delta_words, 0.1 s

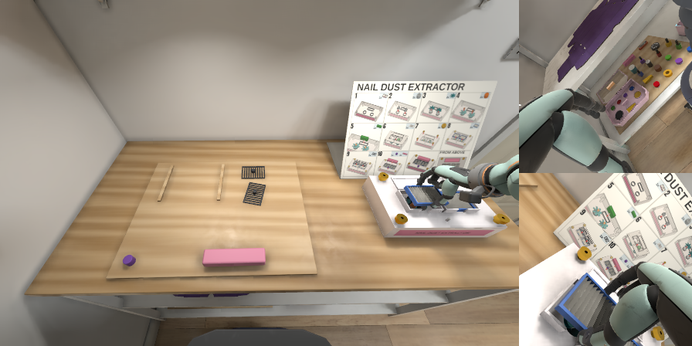R 428 407 290, 0 100 0, -2 0 100, 34, tips 13 7 105, 13 70 105, 5 37 53. L -332 843 -103, 0 100 0, 0 0 -100, 81, tips 13 10 103, 18 -89 104, 3 -89 105. Base. Head 0 38. Camera 1312, 0 75 66, 100 0 0

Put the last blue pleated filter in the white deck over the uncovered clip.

R left 1 down 1 close 15t501518499i500482498m500500500 L right 0 B500500500
